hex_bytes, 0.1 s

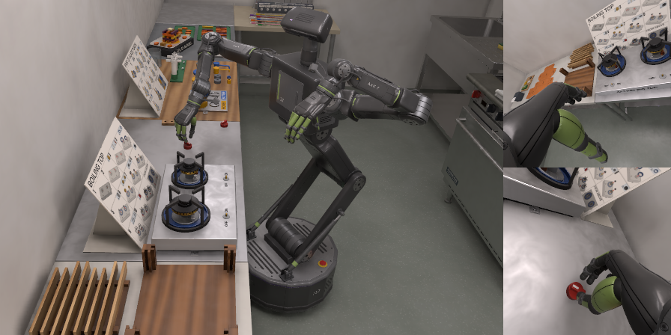R -221 1008 1744, 0 100 0, -60 1 -80, 21, tips 15 29 124, 24 65 126, 6 65 125, -10 40 66, -22 39 60. L 198 707 1288, 0 100 0, 84 0 54, 96, tips 15 12 123, 21 -106 124, 4 -106 125, -13 -107 122, -28 -104 102. Base. Camera 1060, 3 55 83, 100 -5 0

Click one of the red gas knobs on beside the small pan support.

7FA80481F800800800C92800800800800800800800800800800800800800800800800800800800800800000800800800800800800800800800800800800800800800800800800
